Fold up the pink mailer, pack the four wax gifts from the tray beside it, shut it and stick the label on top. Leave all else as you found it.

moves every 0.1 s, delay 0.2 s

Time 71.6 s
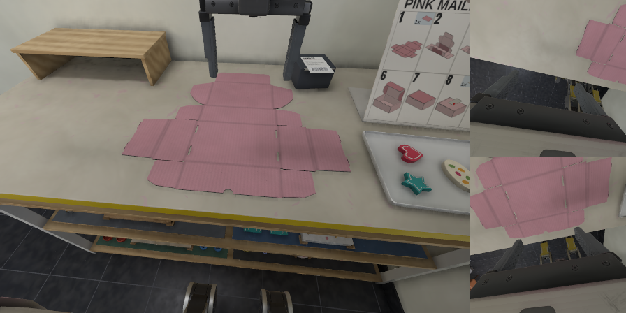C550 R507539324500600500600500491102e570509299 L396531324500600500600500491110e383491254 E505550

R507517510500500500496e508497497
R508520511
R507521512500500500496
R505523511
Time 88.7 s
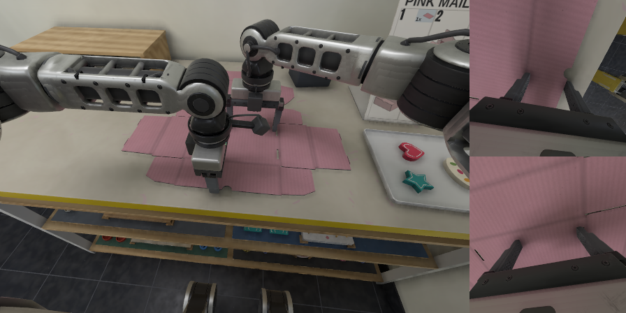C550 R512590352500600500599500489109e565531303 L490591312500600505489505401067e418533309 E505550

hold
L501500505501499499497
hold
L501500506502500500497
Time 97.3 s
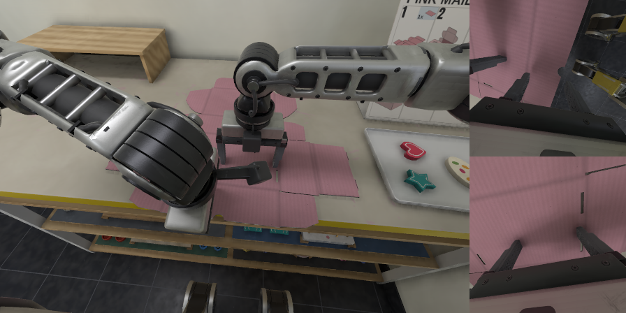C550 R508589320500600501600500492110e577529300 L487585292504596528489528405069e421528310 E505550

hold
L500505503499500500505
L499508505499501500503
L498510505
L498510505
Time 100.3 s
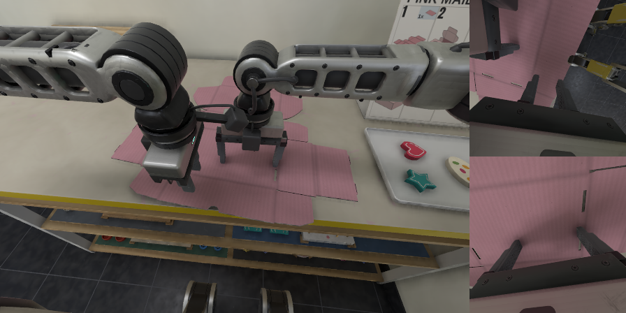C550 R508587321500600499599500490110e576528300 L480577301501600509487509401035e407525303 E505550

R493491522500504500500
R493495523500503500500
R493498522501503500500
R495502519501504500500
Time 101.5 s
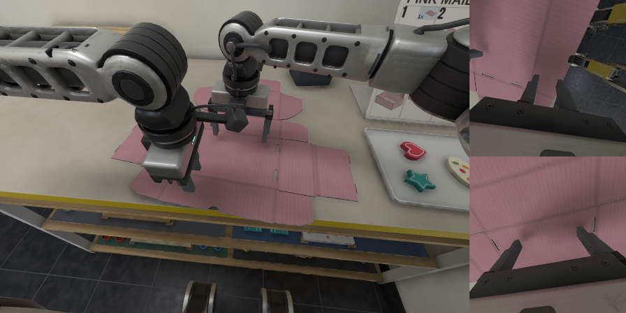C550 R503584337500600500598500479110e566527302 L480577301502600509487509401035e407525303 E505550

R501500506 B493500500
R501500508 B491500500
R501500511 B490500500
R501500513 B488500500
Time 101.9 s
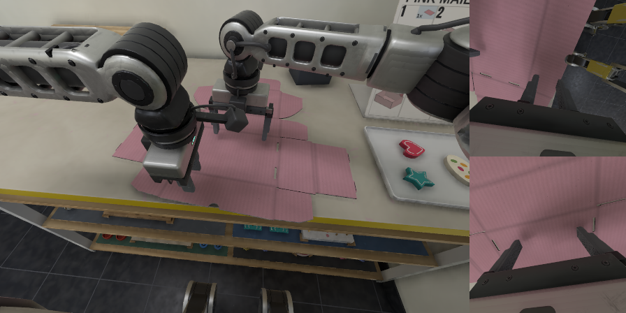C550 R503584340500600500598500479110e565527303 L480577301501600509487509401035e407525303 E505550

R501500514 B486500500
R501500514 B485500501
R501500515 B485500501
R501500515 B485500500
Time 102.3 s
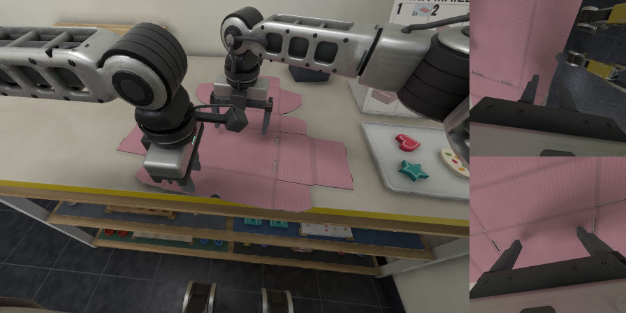C550 R504584346500600500598500479110e562528303 L480577301501600509487509401035e407525303 E505550

R501500514 B485500500
R502500513 B486500500
R501500512 B488500500
R501500511 B490500500
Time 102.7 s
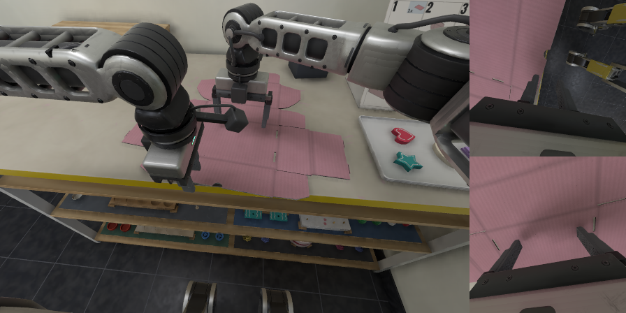C550 R505584352500600500598500479110e558528303 L480577301501600509487509401035e407525303 E505550

R501500508 B492500500
R501500506 B495500500
B497500500
hold
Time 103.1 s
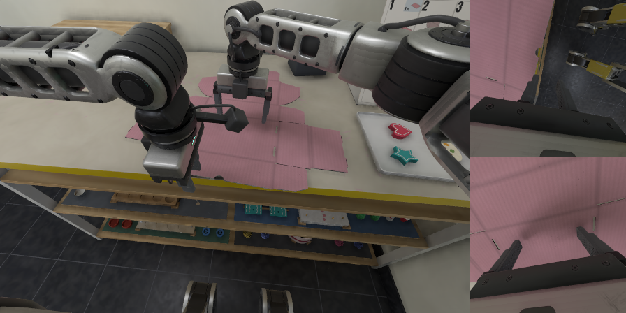C550 R505584355500600500598500479110e555528304 L480577301502600509487509401035e407525304 E505550

hold
hold
R500503500 L504501501506501499504
R501506500 L509503502512501498507
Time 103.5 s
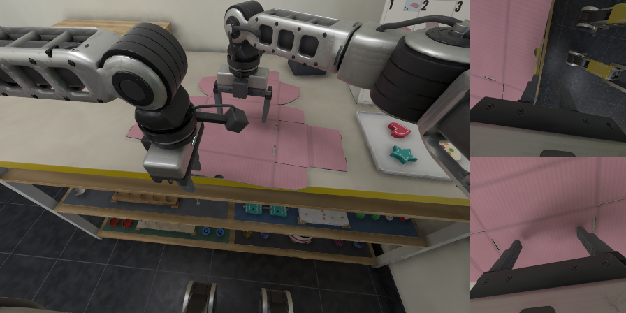C550 R505584355500600500598500479110e554528303 L480577301502600509487509401035e407525303 E505550

R501508499 L512504502514501498500
R501507500 L514504503514502498504
R500506500 L515503504514502498500
R501506499 L516503504514502497504
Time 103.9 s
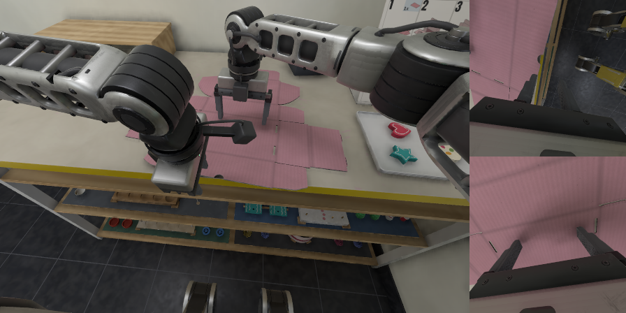C550 R505587355500600500598500479110e555529303 L485579302505596528486528405046e412525306 E505550

R501508499 L518504503514502497500
R500508500 L518505503514501498500
R500508500 L518505505515501498500
R500510500 L517505507515502497500
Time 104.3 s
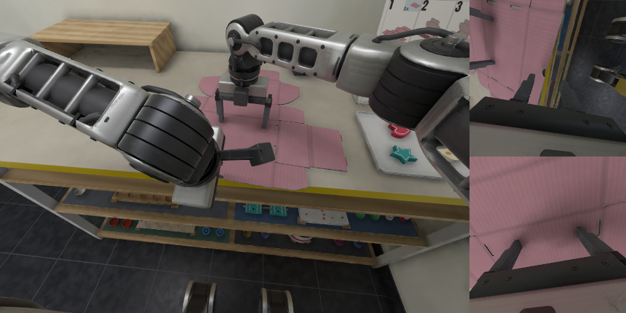C550 R505589355500600500598500479110e555531303 L491580304509589545485546412050e420526309 E505550

R500511500 L515505508514502497500
L514506509513501498500
L512507510510501499500
L509508509507501499500
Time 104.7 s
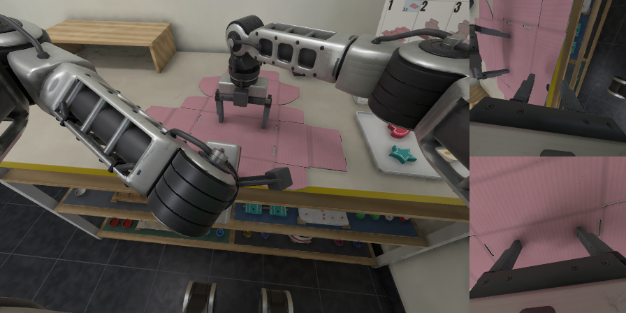C550 R505589356500600500598500479110e555531304 L498583307513577563485564425050e431528313 E505550

L506507509
L503506508e500499499
L501502508
L500498507
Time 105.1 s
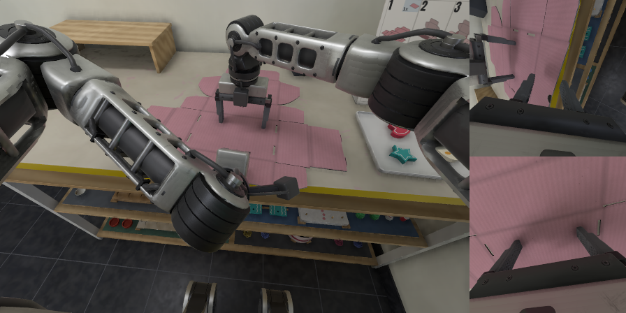C550 R505590356500600500598500479110e555531304 L502586310515571569485571431050e437530313 E505550

L501494506
L501492504
L500490504
L500489505
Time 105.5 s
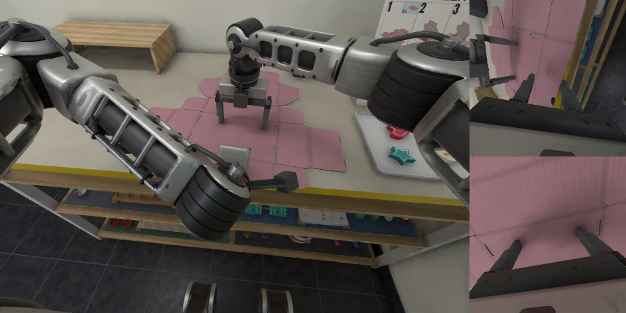C550 R505590356500600500598500479110e555531304 L502585312515571569485571431050e436529313 E505550

L501489507
L502489509
L502489511
L502489512
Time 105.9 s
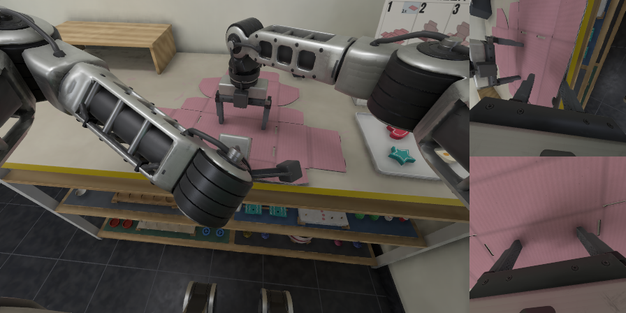C550 R506590356500600500598500479110e555531304 L503580314514571569485570430051e434526313 E505550

L502491512
L502493512
L502496509
hold
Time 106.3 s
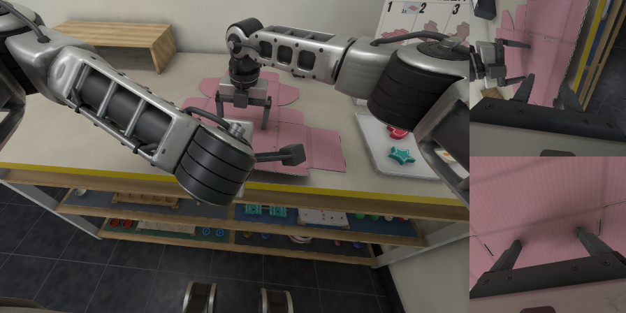C550 R505590356500600500598500479110e555531304 L503576317515571569485570430051e433524313 E505550

hold
hold
L502498508
L503495512
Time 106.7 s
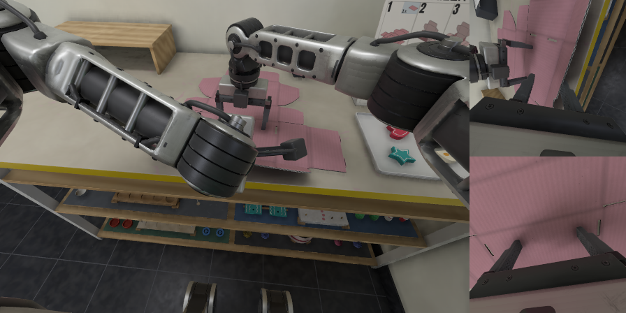C550 R505590356500600500598500479110e555531304 L504576318514571569485570430051e432523313 E505550

L503494514e497492499
L503493516
L503494517
L503496518
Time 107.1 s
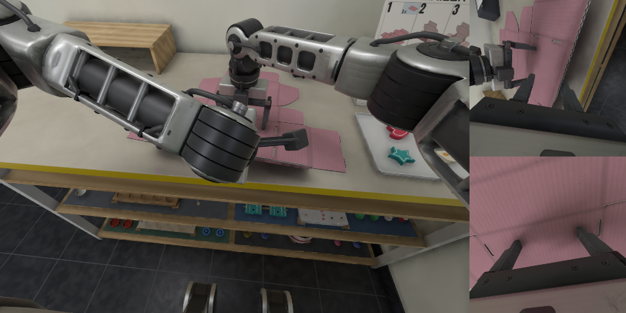C550 R506591356500600500598500479110e555532304 L504574321514571569485570430051e432522312 E505550

L503498519
L504500519
L503502517
L503504516
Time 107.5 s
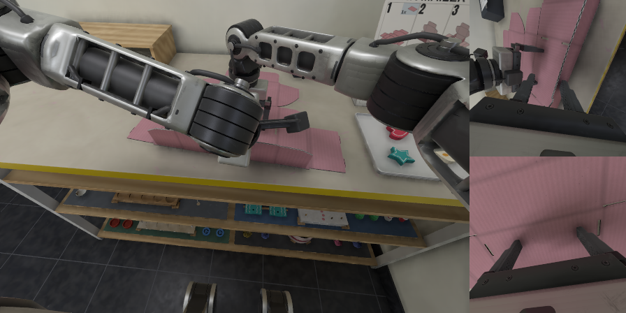C550 R505591356500600500598500479110e555532304 L506572329515571569485570430050e430521312 E505550

L502505514
L501506511
hold
hold
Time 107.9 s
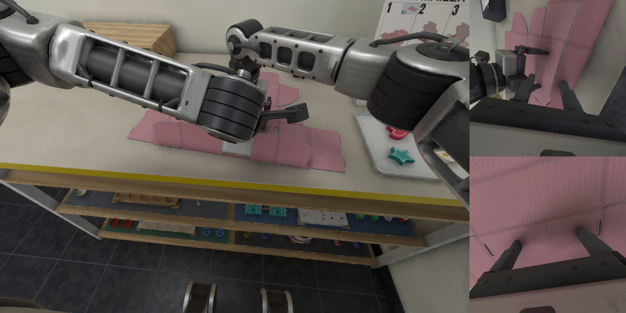C550 R505591356500600500598500479110e555532304 L507572333515571569485571431050e430521312 E505550

L500503503
hold
hold
L499502498497500500500
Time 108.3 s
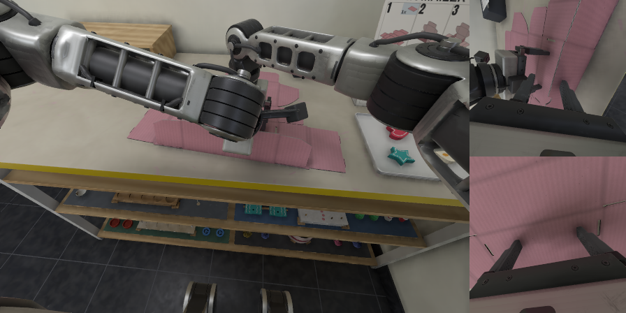C550 R505591356500600500598500479110e555532304 L507573334515571569485571431050e430522312 E505550

L498501495494500501500
L498501493492500502500
L498501492492500502500
L498502491491500502500
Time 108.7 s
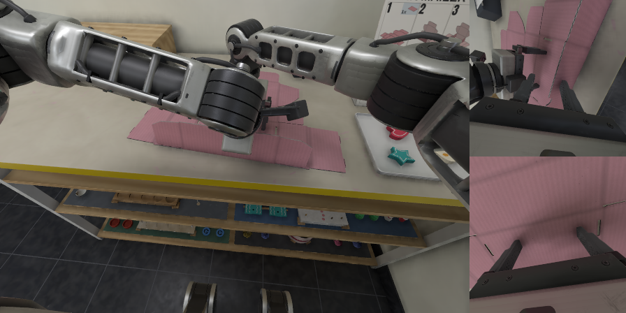C550 R505591356500600500598500479110e555532304 L507573331514576564484565426050e429521312 E505550

L497503491491500502500
L497504491491500502500
L497505491491500502500
hold
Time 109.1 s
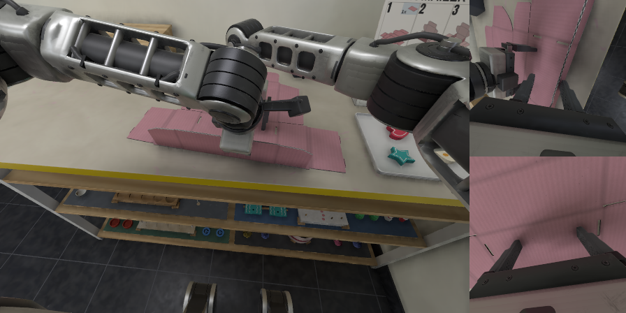C550 R505591356500600500598500479110e555532304 L505573327511584553482554418050e429521312 E505550

hold
hold
L499503497
L498504492
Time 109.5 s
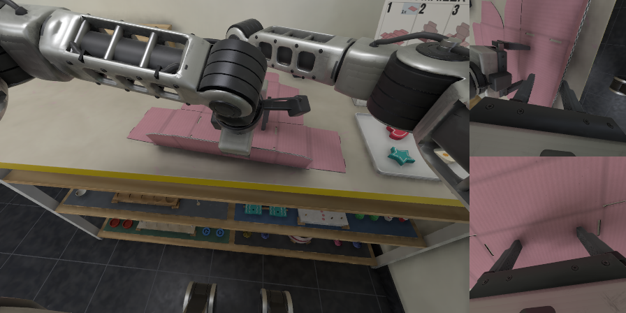C550 R505591356500600500598500479110e555532304 L505574325510586549482550416050e429521312 E505550

L498505491e501498500
L498506492
L498506493
L498507493499500500500
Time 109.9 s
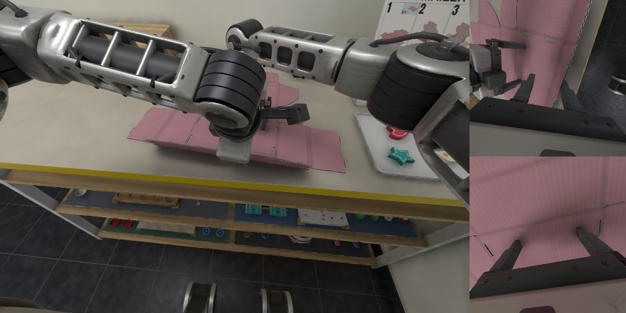C550 R505591356500600500598500479110e555532304 L504576321511586550482551416050e429521312 E505550

hold
hold
L500501501
hold
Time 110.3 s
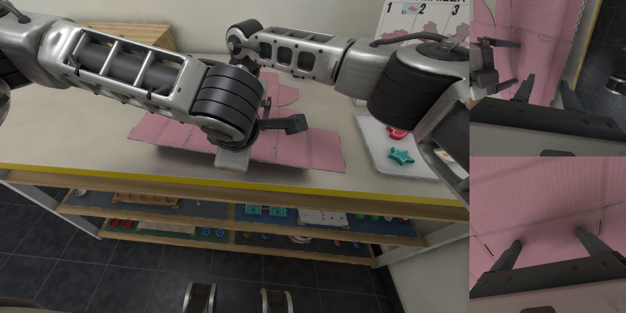C550 R505591356500600500598500479110e555532304 L504578319511586549482550415050e429522312 E505550

L501501501500500500490
L504501499503500500500
L507500498506500499494
L508497502507500498500
L507495507508500498495
L505494512509500498500
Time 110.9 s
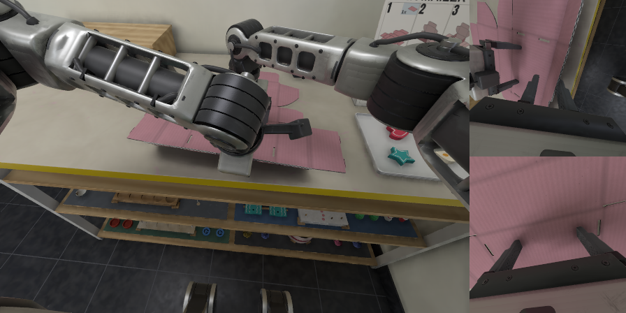C550 R505591356500600500598500479110e555532304 L506577318511583554483555419034e432522312 E505550

L504495515509500498495
L503497518509500498500
L503500519508500498495
L503504519505500499500
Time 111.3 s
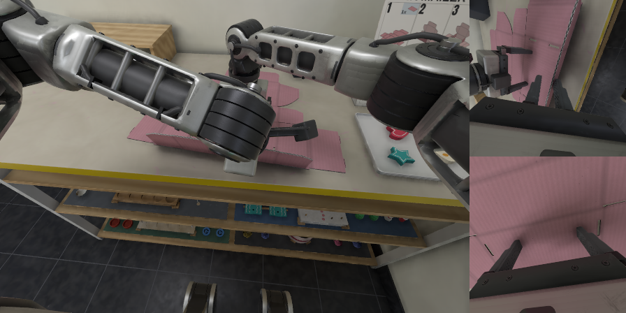C550 R505591356500600500598500479110e555532304 L508575323514575565484566426025e434521313 E505550

L503506518
L503509518
L503511518
L503511519
